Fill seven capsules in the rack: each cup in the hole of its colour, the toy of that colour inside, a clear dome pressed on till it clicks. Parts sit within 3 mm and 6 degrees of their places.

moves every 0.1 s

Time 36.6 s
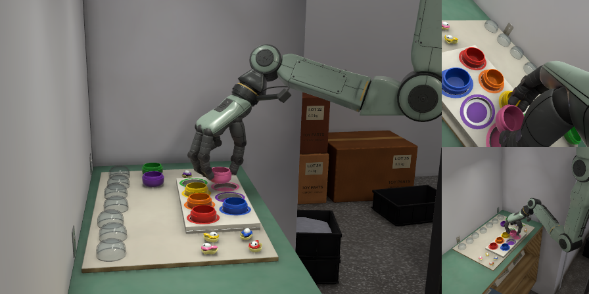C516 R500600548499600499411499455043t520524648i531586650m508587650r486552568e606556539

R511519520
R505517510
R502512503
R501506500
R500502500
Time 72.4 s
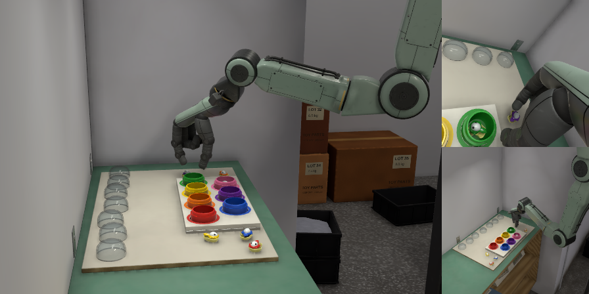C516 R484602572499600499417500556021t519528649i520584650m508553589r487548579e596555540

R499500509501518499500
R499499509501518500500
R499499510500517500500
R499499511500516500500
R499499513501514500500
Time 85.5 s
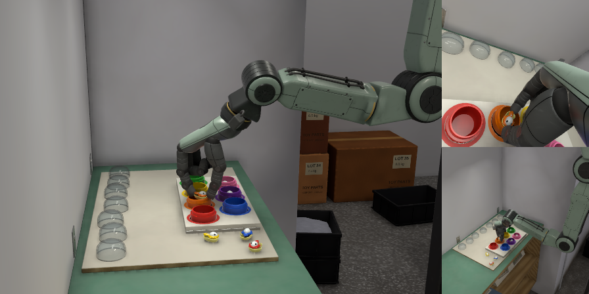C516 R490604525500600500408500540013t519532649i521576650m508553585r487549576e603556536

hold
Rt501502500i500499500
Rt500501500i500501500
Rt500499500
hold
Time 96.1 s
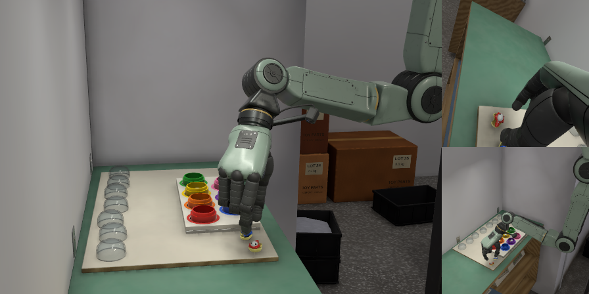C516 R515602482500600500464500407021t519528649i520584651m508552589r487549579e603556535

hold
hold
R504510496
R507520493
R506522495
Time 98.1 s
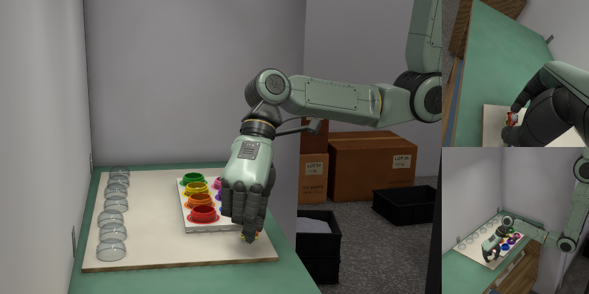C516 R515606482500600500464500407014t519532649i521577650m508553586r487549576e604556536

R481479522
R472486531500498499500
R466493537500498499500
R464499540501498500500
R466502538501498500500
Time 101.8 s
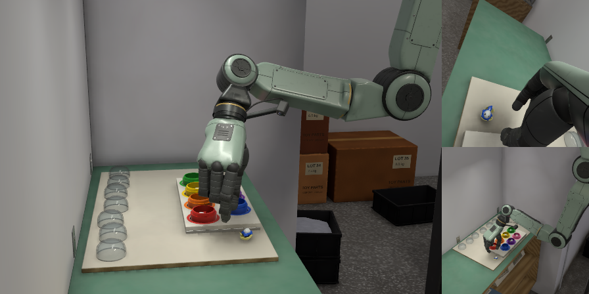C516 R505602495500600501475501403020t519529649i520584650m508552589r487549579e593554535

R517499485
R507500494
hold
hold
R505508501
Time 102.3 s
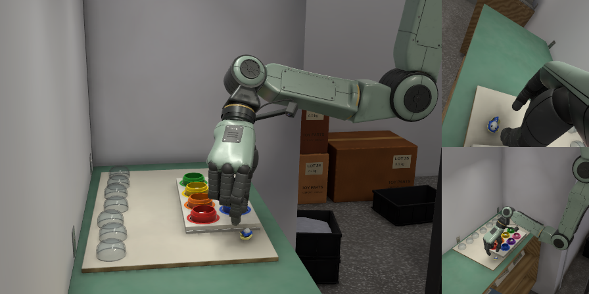C516 R510602491500600500476500403020t519529649i520584650m508552589r487549579e596555535

R509516502
R508515502
R503510501
R500507499
R499506498
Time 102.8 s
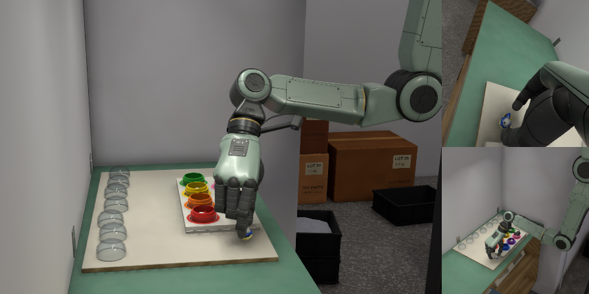C516 R512609491500600499476500403020t519529649i520584650m508552589r487549579e599555536

R499505497
R499505496
R499504496
R499504497
hold
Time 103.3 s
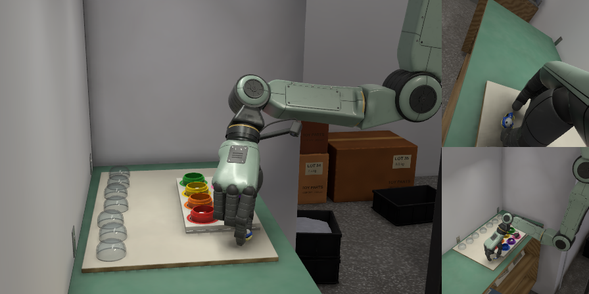C516 R512611490500600500477500403020t519529649i520584650m508552589r487549579e599555535

R500501499
hold
hold
Rt500502500i500499500
R501500500t500505500i500495500
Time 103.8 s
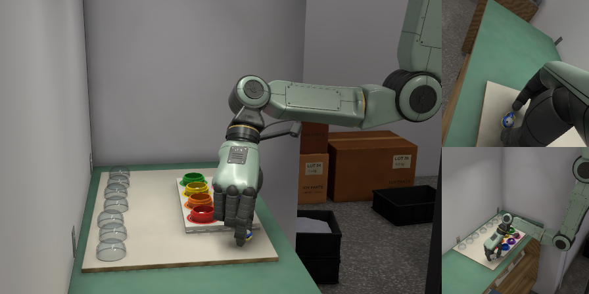C516 R512612489500600500477500403020t519529649i520583650m508552589r487549579e599555535

Rt500505500
Rt500505500i500495500
Rt500504500i501495500
R500498500t500501500i500498500
R500490502t500502499i500498499m500500498r500500499
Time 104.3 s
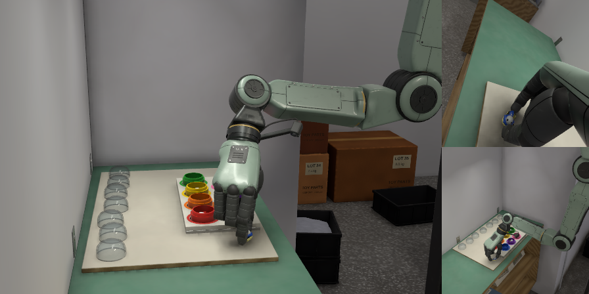C516 R512611489500600500477500403013t519533649i520579651m508552589r487549579e599555535

R500482505m500500497r500500498
R498478512t501505499i501496499m500500497r500500497
R497479521m500500498
R496484533
R495492542501499499500
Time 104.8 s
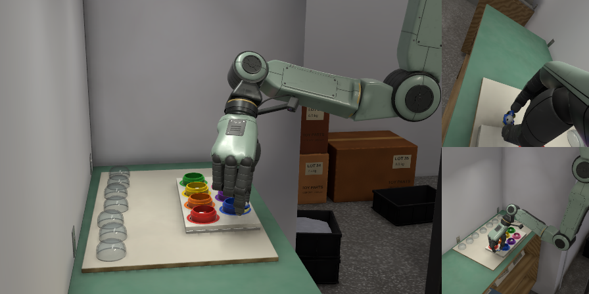C516 R511600501500600499477499403012t520534649i521578650m508552586r487549576e598555536

R494498545
R494503542
R496508532
R497510520
R499508509501500500500
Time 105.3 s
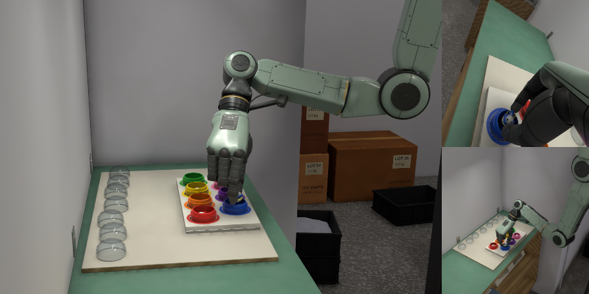C516 R508603519500600499477499403012t520534649i521578650m508552586r487549576e595555539

R500505503
hold
R500501500
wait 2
Rt500502500i500498500
Rt499500500i500499500
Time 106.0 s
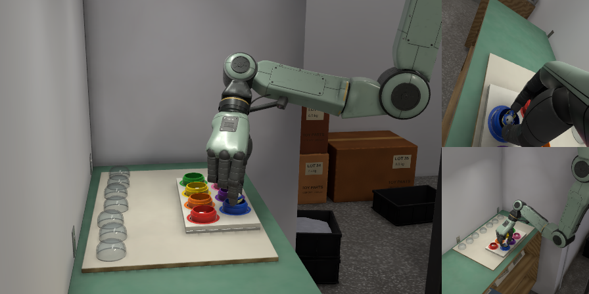C516 R508604519500600500477500403012t520534649i521578650m508552586r487549576e595555539

Rt500499500i500501500
hold
Rt501499500i500502500
Ri500502500
Rt500497500i499505500
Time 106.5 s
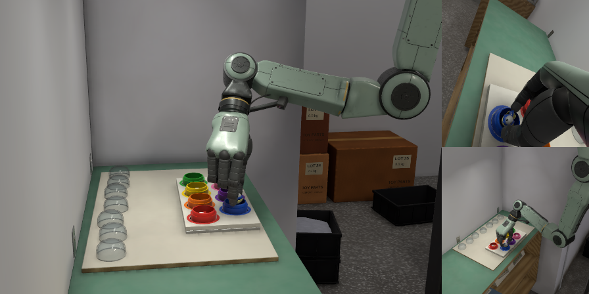C516 R508604519500600500477500403015t520532649i521580650m508552586r487549576e595555539

Rt500496500i499505500
Ri499505500
Rt500499500i500501500
R500499500i500499500m500500501r500500501
R500496500m500500502r500500502
R500496500m500500503r500500503
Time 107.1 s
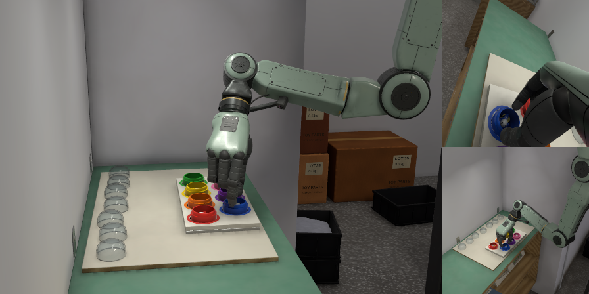C516 R508604519500600500477500403020t520529649i520584650m508552586r487549577e595555539

hold
Rm499500502
hold
hold
R500493500
R500487500
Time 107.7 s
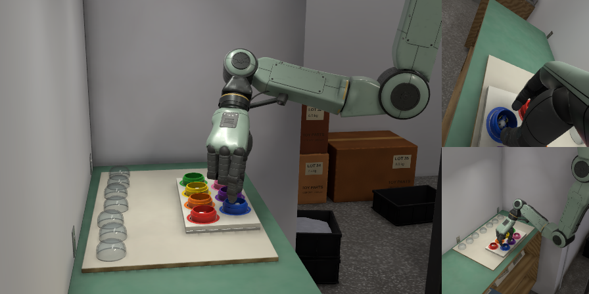C516 R508601519500600500477500403020t520529649i520583650m508552589r487549579e595555539

R500490500
hold
hold
hold
Rt505502500i499505501m500500501
Rt534518497i499525500m500501517r500499508
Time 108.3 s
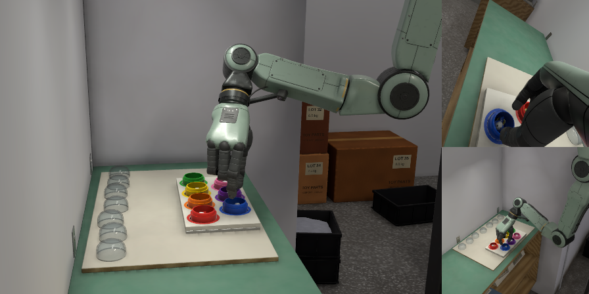C516 R508599519500600500477500403020t523530649i520587651m508552591r487549580e594555539

Rt557541482i504554490m497536554r498510540
Rt555562463i507569475m495598551r494559563
Rt524570449i510557471m499620515r491612537
Rt494556456i511531478m501589482r493612494
Rt488531475i508514488r497567471
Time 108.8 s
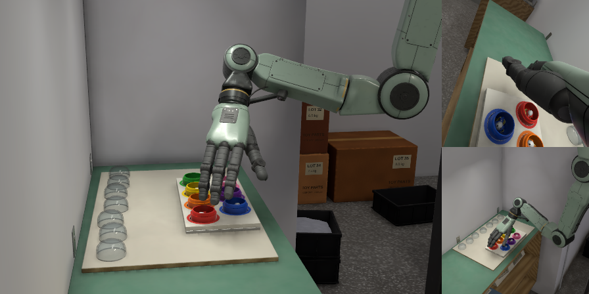C516 R508600519500600500477500403038t583610598i530665623m505669635r478651635e594555539

Rt493509493i503501500m501508494
Rt499491507i493474521m500477514r500495504
Rt491474516i489435535m500420519r503441526
Rt476460514i491405525m501385481r507391504
Rt458453501i498419508m502408449r508394456
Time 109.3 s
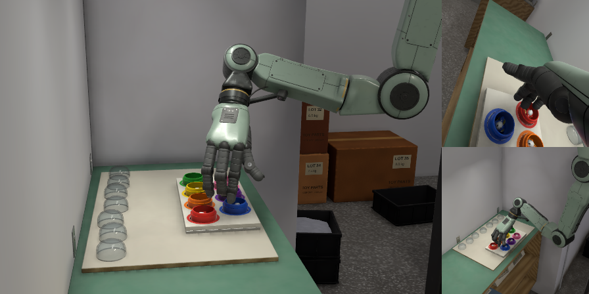C516 R508600519500600500477500403000t575604602i522590654m506573632r483583636e594555539

Rt454451495i501452497m502458449r506439442
Rt455450494i501482496
Rt462454490i499491497m501498492
Rt465455489i499492498m500499495r500500493
R496501498498501501500t463453488i499492497m500500496
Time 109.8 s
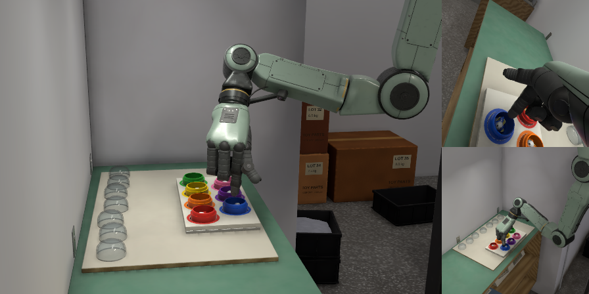C516 R508600519500600500477500403000t568601609i522567651m508552592r487548584e594555539

R489502494494503502500t465455489
R483503492489505503500t466455489i498492497
R481504491486506505500t465453487i497493497
R481505491484507506500t466454489i496497498
R482506491483507506500t483451481i496497498
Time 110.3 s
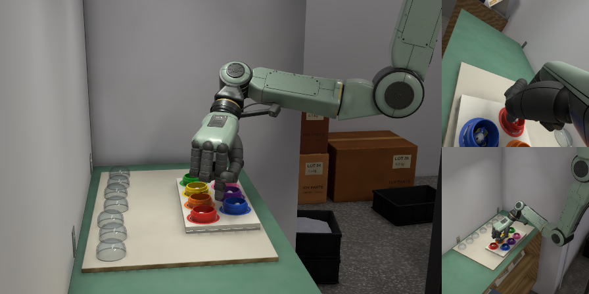C516 R500601514493598479469478407000t544591604i523557649m508553590r487548580e593554540

R482508492485507506500t491462492
R482510491489506505500t495484498i493508503
R486511492493504503500t495485500i492513505
R493509496496501502500t495485501i491514505
R498506499t495484501i491518506
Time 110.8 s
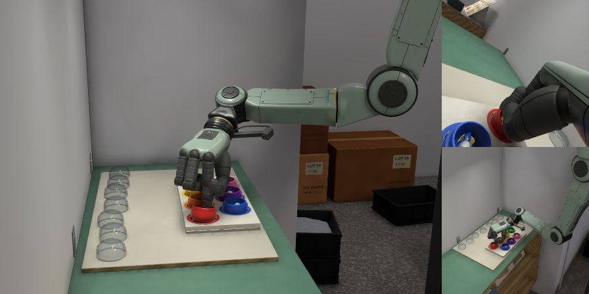C516 R491607509485591462464459416000t542568598i526540641m508553590r487548580e590554541

R499502499t495484502i491517505
Ri490517505
Rt495488501i491513503
R500500499t497495499i494504500
Rt497498498i494509503
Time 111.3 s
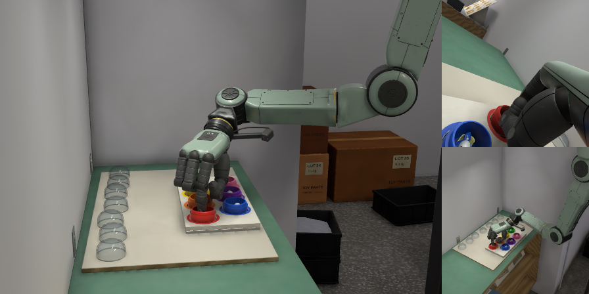C516 R491607508484591462464459416000t536551599i523558647m508553590r487548580e590554541

R500500499t497499498i496502501
R500499499t497500499i497501502
R500496498t498501499i498500501
R500491499t497501499
R498489500t497501499i499496499
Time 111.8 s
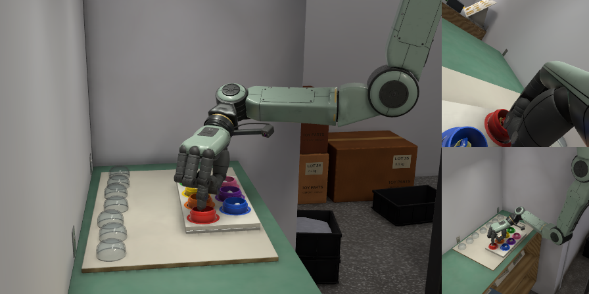C516 R491604508484591462464459416000t532551597i523559649m508553590r487548580e590554541

R495491502t497501500i500496499
R495495503t497501500i499498499
Ri499502500
Ri499503501
Rt499501499i500502501
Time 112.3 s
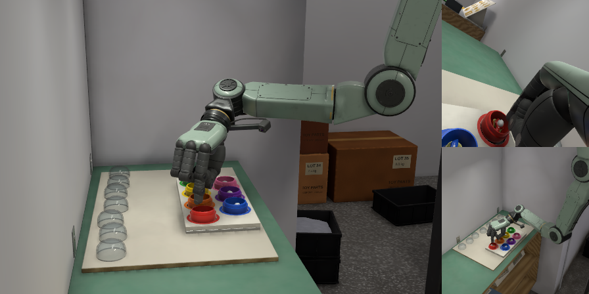C516 R490602509484591462464459416000t528552597i523558649m508553590r487548580e589554541

hold
R501503498
R501510495
R501513494
R500510496
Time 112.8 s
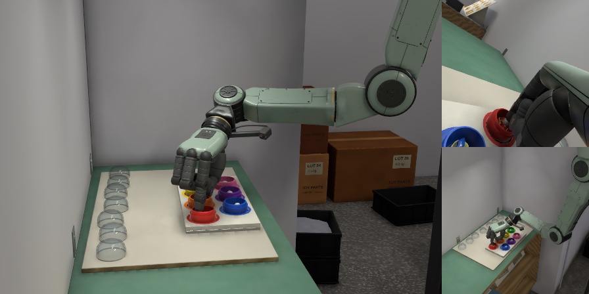C516 R490606507484591462464459416000t527553596i523558649m508553590r487548580e589554541

R500506499
hold
R501502501
R502502502i499500500
R503502503
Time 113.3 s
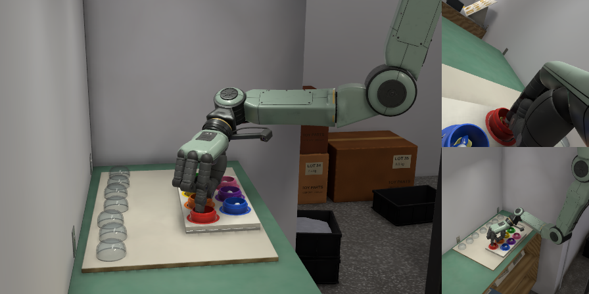C516 R491607508484591462464459416000t527553596i523560650m508553590r487548580e589554541

R503502503
R503500502i500497499
R502499501
R500496500i500496499
R500490500
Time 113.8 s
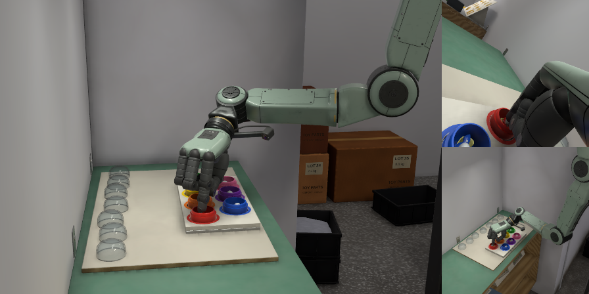C516 R492606508484591462464459416000t527553596i523558649m508553590r487548580e590554541

R499488500i500499500
R495491502i500501500
R495495502
R497498501
Ri500499500
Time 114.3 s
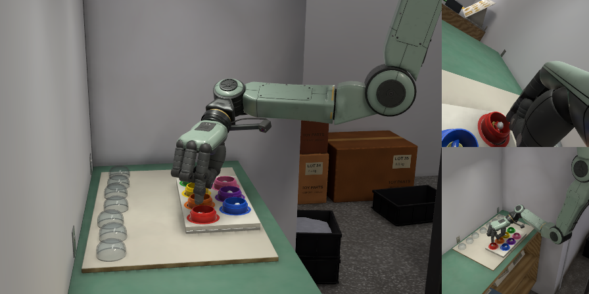C516 R490602509484591462464459416000t527553596i523558649m508553590r487548580e589554541

hold
Ri500499500
R501504499i500501500
R501511498
R501513497
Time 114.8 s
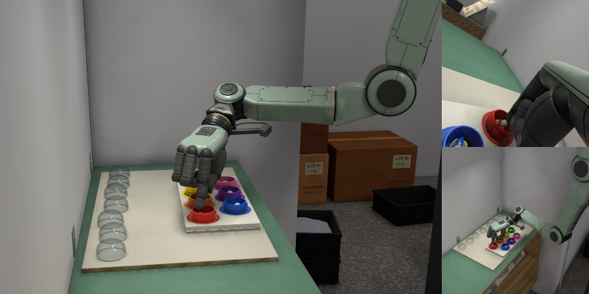C516 R490604508484591462464459416000t527553596i523557649m508553590r487548580e589554541

R501510498
R501506500
hold
Ri499502501
R501502499
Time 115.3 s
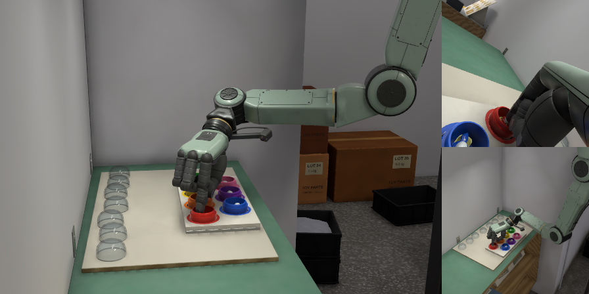C516 R490607508484591462464459416000t527553596i523558649m508553590r487548580e589554541

hold
R502502500i500501500
R502501500
R501500499
R500496499i500502501
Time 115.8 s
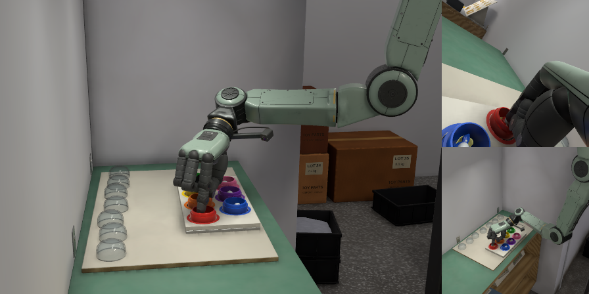C516 R491606508484591462464459416000t527553596i523557649m508553590r487548580e590554541

R500491500
R499489501i500501500
R496491502
R495494502
R497498501
